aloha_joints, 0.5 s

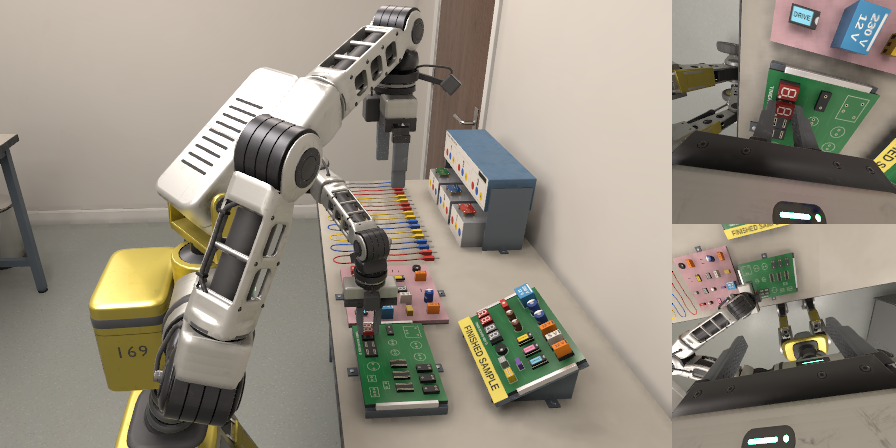R joints 160 -13 -130 48 -7 110 -132, 337 52 476, 0 0 -100, 0 -100 0, 110. L joints 93 55 -105 127 84 -79 -21, 343 191 43, 0 0 -100, 100 -5 0, 24. Torso joints 414. Base. Camera 149 -753 793, 11 88 -46, 99 -12 1
[1.629, 0.956, -1.834, 2.212, 1.468, -1.377, -0.358, 0.21, 2.801, -0.218, -2.274, 0.842, -0.130, 1.912, -2.305, 1.00, 0.414, 0.000, 0.000, 0.000]

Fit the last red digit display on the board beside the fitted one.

[1.612, 0.949, -1.843, 2.203, 1.448, -1.364, -0.356, 0.00, 2.798, -0.220, -2.275, 0.838, -0.131, 1.914, -2.306, 1.00, 0.413, 0.000, 0.000, 0.000]
